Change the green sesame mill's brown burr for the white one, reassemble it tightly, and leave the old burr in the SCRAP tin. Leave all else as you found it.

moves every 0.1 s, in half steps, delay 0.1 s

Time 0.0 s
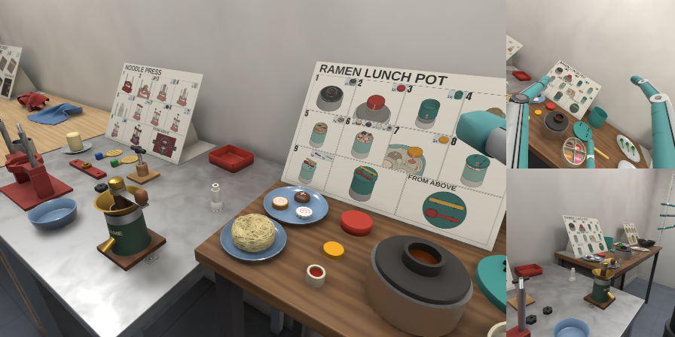C528 R547511272539507592592499461175t500404700i583548700m417548700e435543222

R499498502
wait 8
R499498504
R502504514496494501500t500506500i495497500m505497500
R506510529491488505500t500512500i490494500m510494500
R509520549485482506500t500511500i490494500m510494500
R512526567481476507500t500511500i491495500m509495500
R510534584476470511500t500511500i490495500m510495500
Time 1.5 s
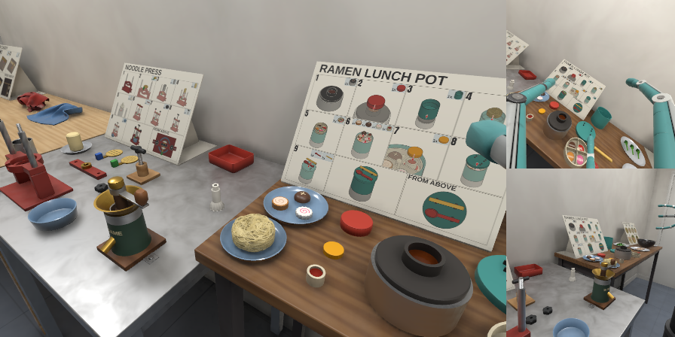C528 R547513276534511593594499466156t500416700i573542700m427542700e439542219

R507538597474468511500t500511500i491495500m509495500
R502540607470468510500t500511500i491495500m509495500
R495540613470468510500t500511500i491494500m509494500
R488538617467468509500t500511500i491494500m509494500
R482538619467468509500t500511500i490494500m510494500
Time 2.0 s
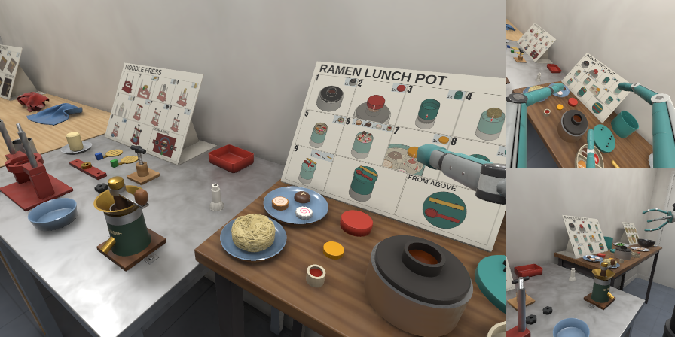C528 R547523297509531594599502489120t500434700i558534700m442534700e456536213

R476536620467470509500t500511500i490495500m510495500
R471536622465470509500t500511500i490495500m510495500
R465534623465472507500t500512500i490494500m510494500
R456532623464472505500t500512500i490494500m510494500
R449532619466474503500t500512500i490494500m510494500e618448537
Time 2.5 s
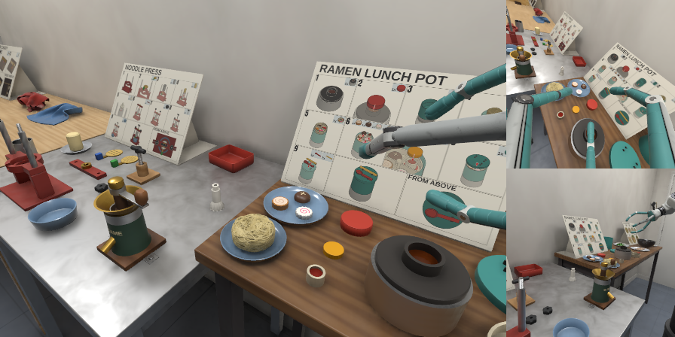C528 R540533322485554583599510512083t500454700i542524700m458524700e481527213

R440530616465476501500t500512500i489494500m511494500
R433530611467478501500t500513500i489494500m511494500
R426528609467478499500t500506500i490494500m510494500
R418528603467480499500t500504500i495497500m505497500e598458588
R412526598468482496500t500505499i496498499m504498499e578484607
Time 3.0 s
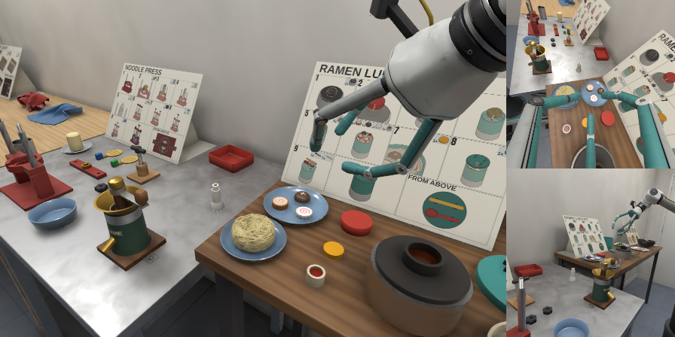C528 R526542346470573561595516527043t500473700i525515700m475515700e507514224

R403524592469482494500t500502500i499499500m501499500e554514624
R395522588471482491500e535532638
R389522581471482491500
R386522576471484491500t500499500
R382520569472486489500
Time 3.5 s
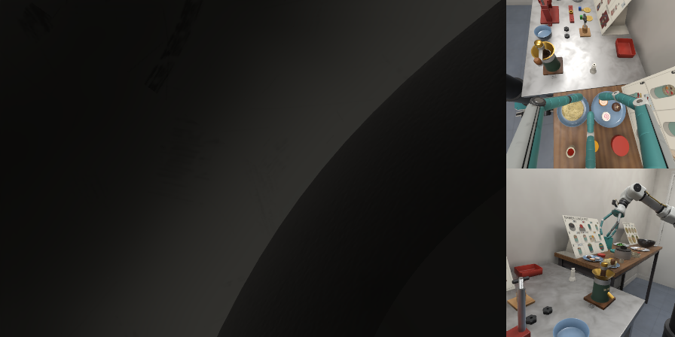C528 R505549365467587537591520536037t500475700i522513700m478513700e519516252

R378520562474486486500e495518636
R374518555475486484500e505490627
R371516545475486484500e514464622
R369514535476486481500e516448622
R366514524478486479500e512440623
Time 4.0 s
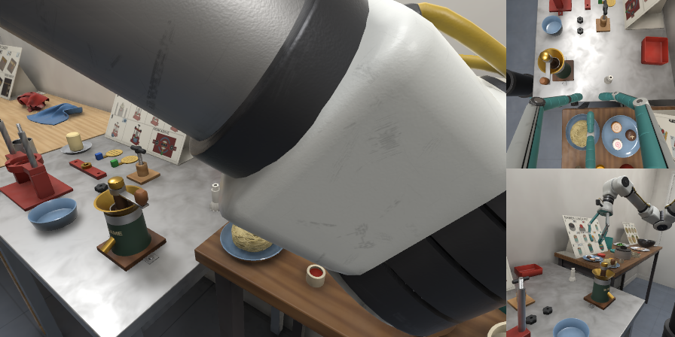C528 R479554377473595514589519542038t500475700i522513700m478513700e519518283

R363510506482488478500e505436621
R363506491486488477500e498432616
R374500472492490477500e490438602
R388494462495490481500e488440588
R409492454498492484500e487456566
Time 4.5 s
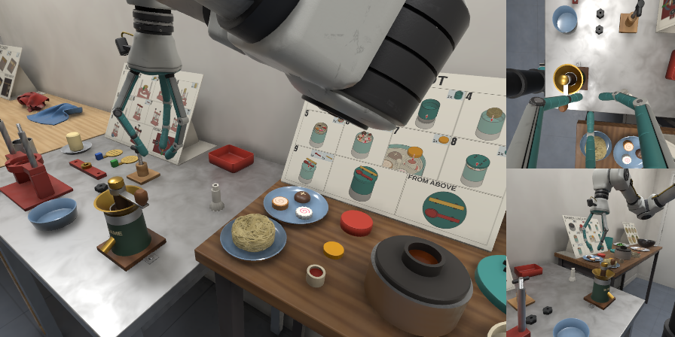C528 R452557377490599500587509548038t500475700i522513700m478513700e519504311

R430490457501492487500e488464549
R451492463502494491500e494470533
R466494472e499474521
R481496482e504482507
R490496492500500500500
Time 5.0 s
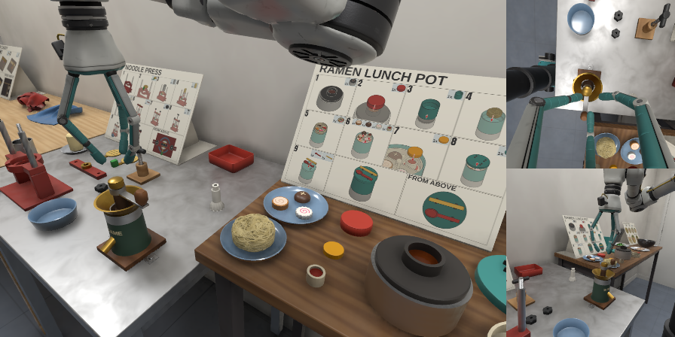C528 R438556368500600500585500552038t500475700i522513700m478513700e516496323

hold
hold
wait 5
R494498500
hold
hold
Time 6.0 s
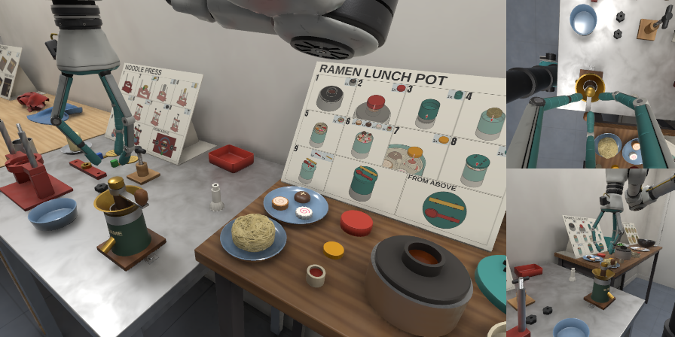C528 R437555367500600500585500552038t500475700i522513700m478513700e516495324

hold
hold
R496500499499504498500
R496502499499510498500
R494508500500518500500
R492512502500526500500
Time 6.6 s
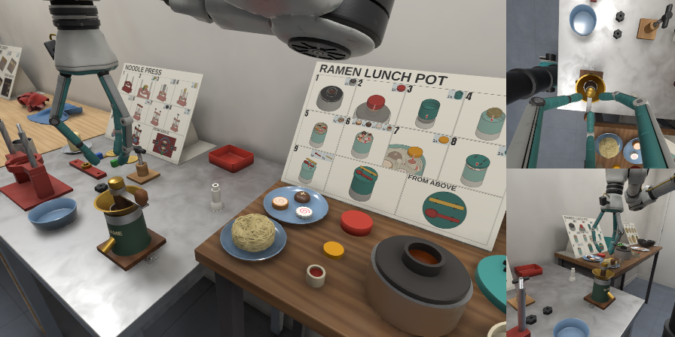C528 R436556367500600500586500550038t500475700i522513700m478513700e516495325

R492516502500532500500
R490520503500534500500
R490522503500532500500
R492526502502528499500
R494532500501520498500
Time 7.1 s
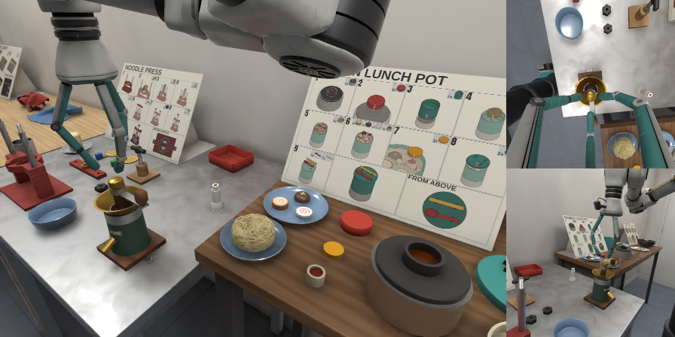C528 R435560368500600499595501530038t500475700i522513700m478513700e514500324

R494540500500512500500
R496538499500506500500
R496532499t500503500i497498500m503498500
R498518501t500506500i495497500m505497500
Ri495497500m505497500
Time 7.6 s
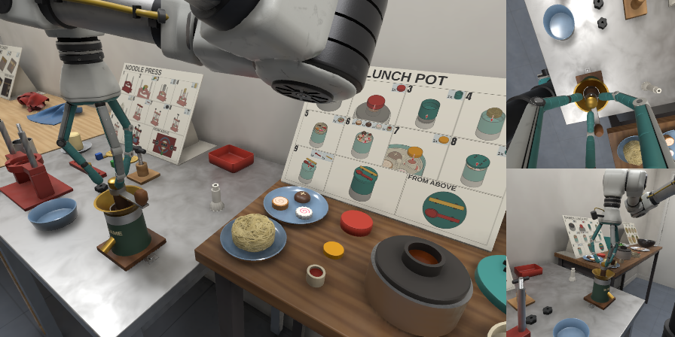C528 R435567368500600500598500520036t500476700i521512700m479512700e512505322

Rt500506500i495497500m505497500
Rt500506500i495497500m505497500
Rt500506500i495497500m501500500
Rt500504499i495497498m506497498
Rt500510496i486492494m515492494
